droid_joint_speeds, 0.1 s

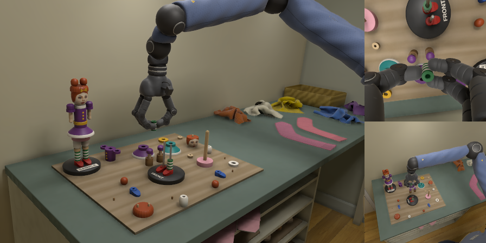R joints 122 13 -118 89 -70 30 104, 823 4 144, 2 0 -100, 51 86 1, 6, tips 0 -15 158, 15 13 160, -15 12 160. Torso joints 513. Camera 290 885 488, 42 -86 -30, -89 -46 6

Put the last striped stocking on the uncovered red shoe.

[0.09, 0.00, 0.17, 0.28, 0.00, 0.01, 0.37, 1.00, 0.000, 0.000, 0.000, 0.000, -0.010, -0.007, 0.000, 0.000, 0.000, 0.001]
